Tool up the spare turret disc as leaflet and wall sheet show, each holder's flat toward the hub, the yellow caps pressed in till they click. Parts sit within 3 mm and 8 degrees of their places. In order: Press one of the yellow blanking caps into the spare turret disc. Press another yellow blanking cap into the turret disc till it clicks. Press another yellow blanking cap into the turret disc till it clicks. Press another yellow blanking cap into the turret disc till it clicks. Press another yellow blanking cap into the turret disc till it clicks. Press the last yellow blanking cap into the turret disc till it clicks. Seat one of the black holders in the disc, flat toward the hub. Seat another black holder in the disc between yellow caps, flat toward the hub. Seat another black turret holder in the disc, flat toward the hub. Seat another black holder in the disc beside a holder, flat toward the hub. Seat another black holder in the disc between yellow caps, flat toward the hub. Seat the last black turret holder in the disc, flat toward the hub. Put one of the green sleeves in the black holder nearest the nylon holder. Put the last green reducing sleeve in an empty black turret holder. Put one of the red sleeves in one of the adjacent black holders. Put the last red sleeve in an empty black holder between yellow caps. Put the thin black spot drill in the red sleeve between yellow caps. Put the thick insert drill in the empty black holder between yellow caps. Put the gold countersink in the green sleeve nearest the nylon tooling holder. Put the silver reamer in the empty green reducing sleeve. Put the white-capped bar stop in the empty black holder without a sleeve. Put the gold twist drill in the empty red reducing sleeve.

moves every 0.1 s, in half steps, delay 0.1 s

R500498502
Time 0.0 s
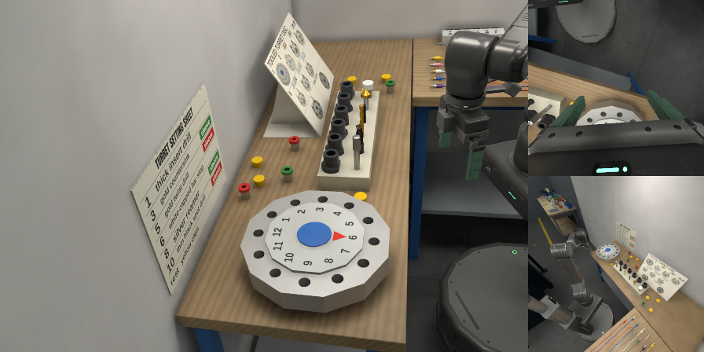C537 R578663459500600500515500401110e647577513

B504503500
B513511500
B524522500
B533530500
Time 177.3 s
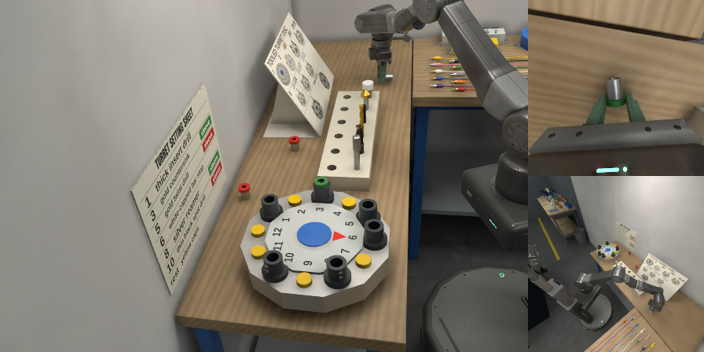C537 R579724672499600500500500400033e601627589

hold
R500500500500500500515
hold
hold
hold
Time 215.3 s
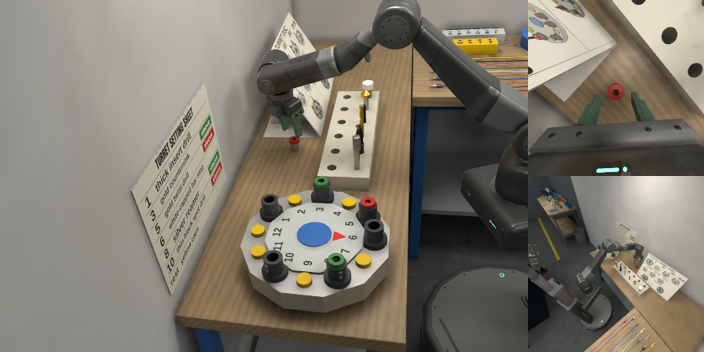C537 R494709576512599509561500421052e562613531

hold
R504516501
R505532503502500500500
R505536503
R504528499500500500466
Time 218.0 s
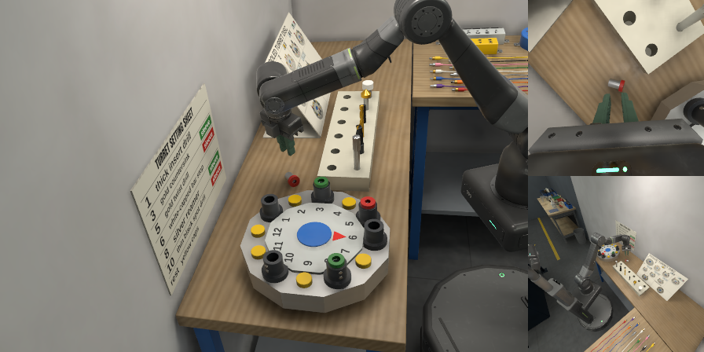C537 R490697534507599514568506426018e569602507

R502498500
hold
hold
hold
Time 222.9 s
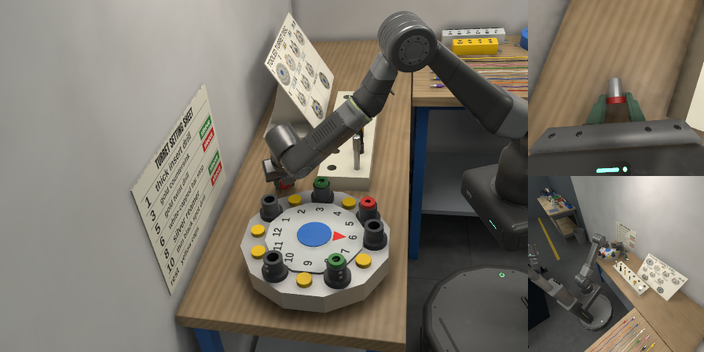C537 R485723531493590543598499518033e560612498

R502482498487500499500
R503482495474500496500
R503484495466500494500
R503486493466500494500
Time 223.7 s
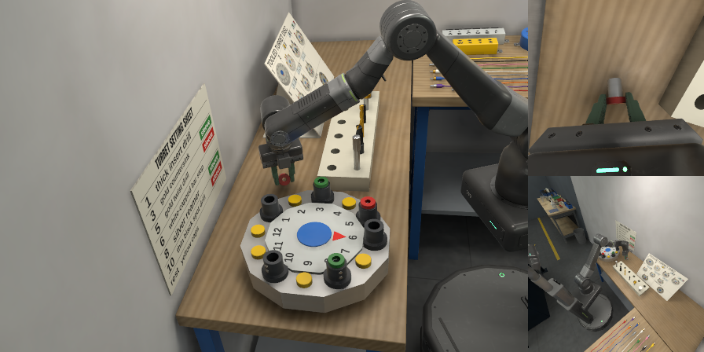C537 R485718529500600504598500518033e561610509

R503490495466500494500
R503490495466500494500
R503490495466500494500
R503488495466500494500
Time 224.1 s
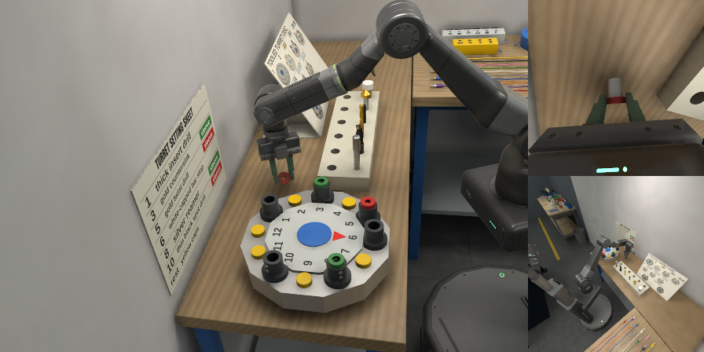C537 R485716527504597478598500519033e559613516

R503488495466500494500
R503486497466500494500
R503486497466500494500
R502486500466500494500
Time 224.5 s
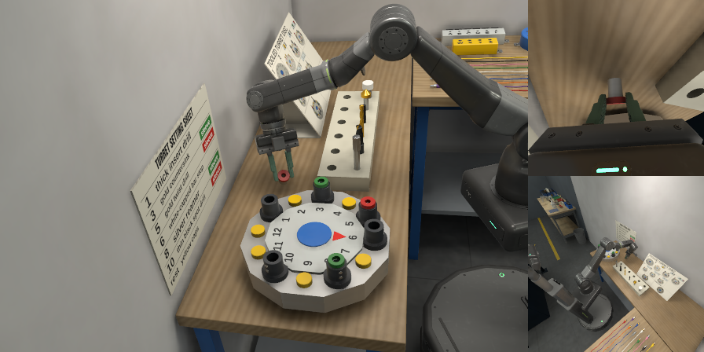C537 R485714527509588454598500519033e556618524

R500486502468500493500
R500488502468500493500
R503494503466502494500
R501500504466502494500
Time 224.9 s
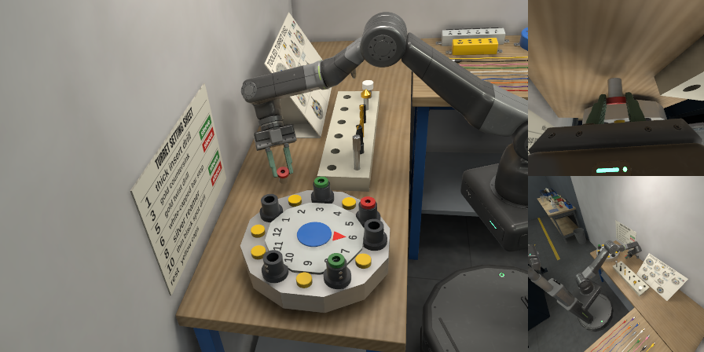C537 R485711527513573433598500519033e553626532

R500508502468500495500
R502516500470500495500
R503512497
R502502500494500499500
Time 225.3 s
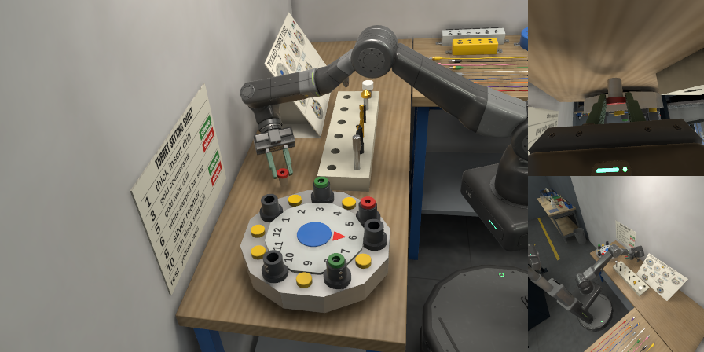C537 R485714528516555418598499519033e549636538

R503496497
hold
hold
hold
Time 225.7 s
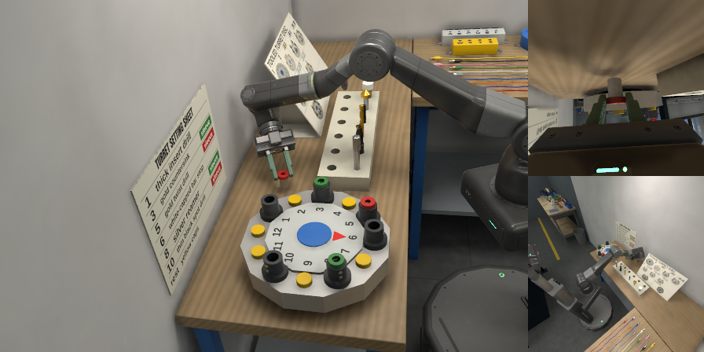C537 R485714527516554418598500519033e549636538

hold
R502498498
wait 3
R503506497498502500500
R503514495496502499500
R503514495
R502510498
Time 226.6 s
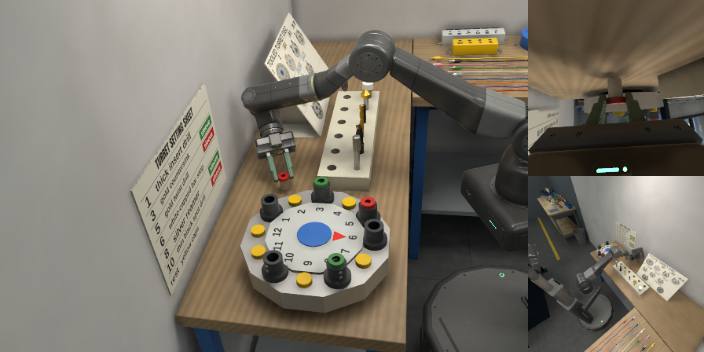C537 R485717527516553416598499518033e549638539

hold
hold
R504500499500500500515
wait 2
R502498498
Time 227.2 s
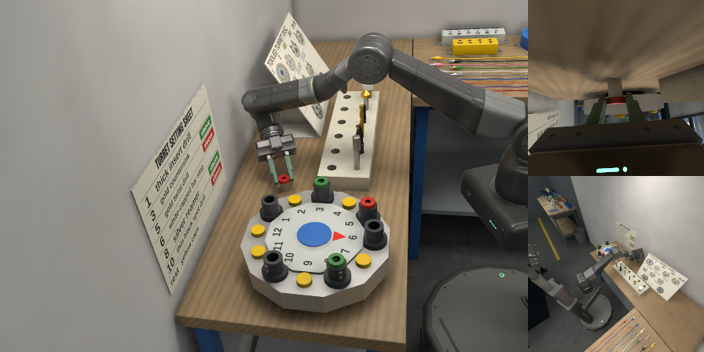C537 R485717527515552416598500518033e548638539

hold
hold
hold
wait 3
R502494500
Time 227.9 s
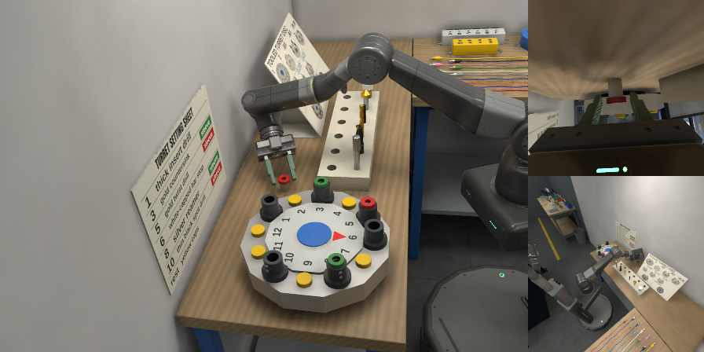C537 R485717527516552416598499518048e548638539

R504476499
R503460497504500501500
R502466498516502500500
R502480498528504498504
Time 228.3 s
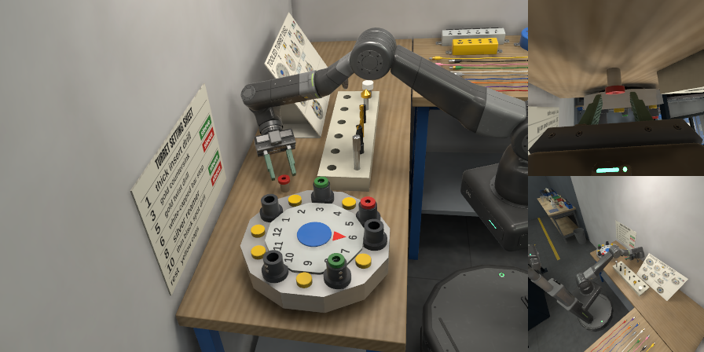C537 R485712527515557419598499517048e550633537

R502488498534506498500
R502492498534508498500
R502494500534508498500
R502494502534508498500
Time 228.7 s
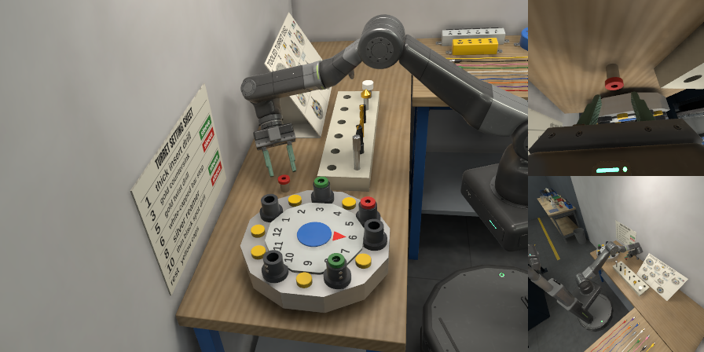C537 R485710527512577438599493510052e554623530

R502494502535510500500
R500494502535510502500
R500492502535510502500
R500492502535510500500
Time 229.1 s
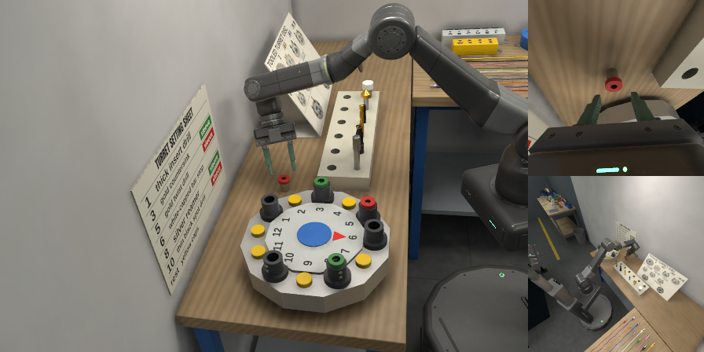C537 R485709528508590457600492501052e559615522

R502490502535510500500
R502490500535510502500
R502488498534510505500
R503490497534510505500
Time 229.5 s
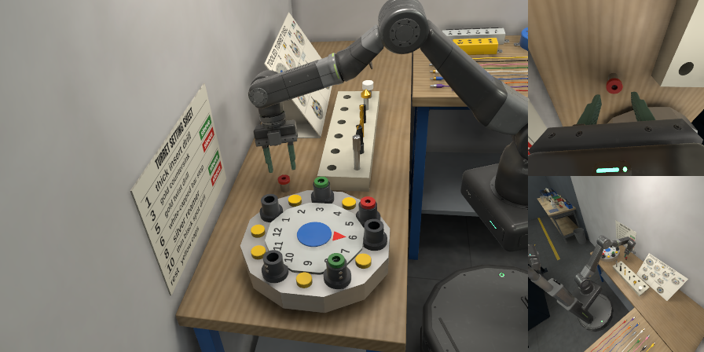C537 R485707528504598481599494491052e563609514

R504502499532510505500
R502516500528510504500
R502514500517506502500
hold
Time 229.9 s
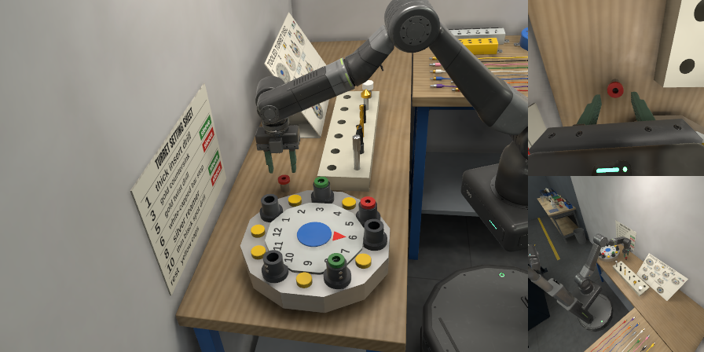C537 R485709528501600500599499484052e564607509

hold
hold
R500516500
R500532502
R500536502
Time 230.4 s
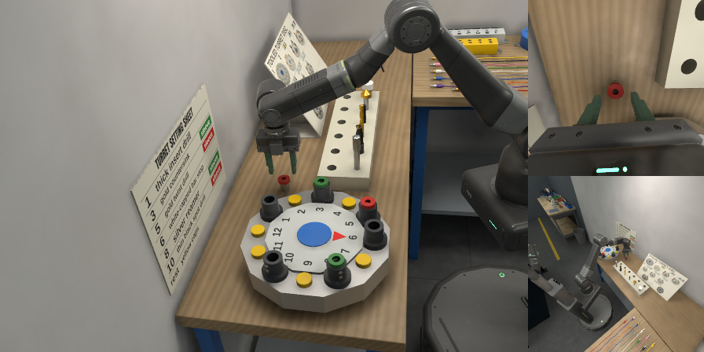C537 R485712528500600500599500484052e563608509

R502528500500500502466
R502516500
R504506499
R502502500
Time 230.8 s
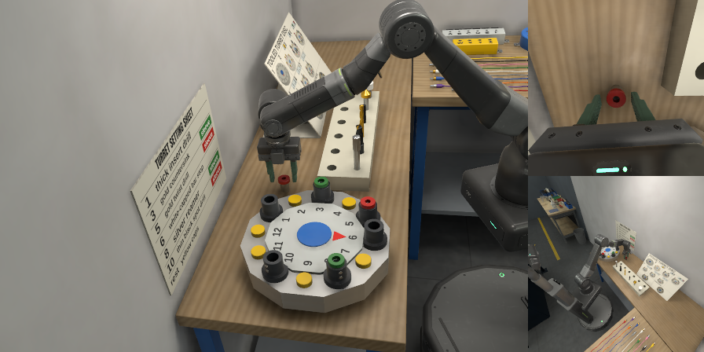C537 R485717528500600500599500484035e561609509

hold
hold
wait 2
R502492500
R502482500
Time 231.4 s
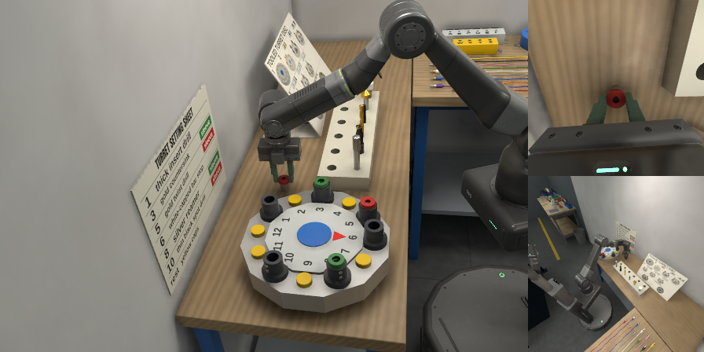C537 R485717528500600500599500484032e562609509

R503456497500500498500
R505434495
R507416486500500498500
R513406475499500496500
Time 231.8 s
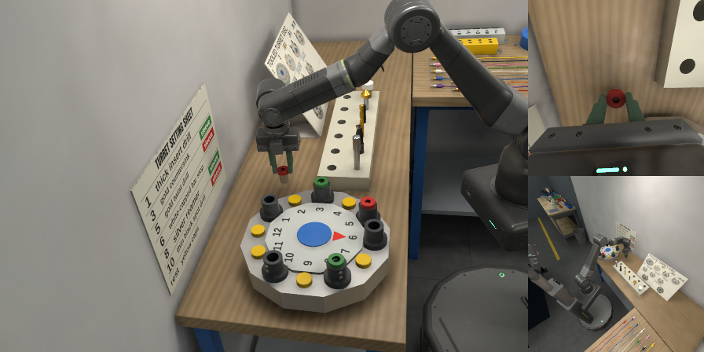C537 R485704527501600500599499484032e566605508

R519410459499500494500
R526422443499500494500
R533440429
R536458418499500496500
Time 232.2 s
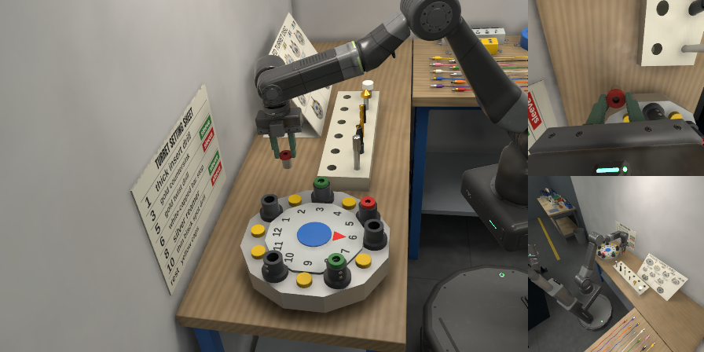C537 R492686513505600499599495484032e575597503

R537474409499500494500
R534484406499500494500
R523488404499500494500
R514490402499500494500
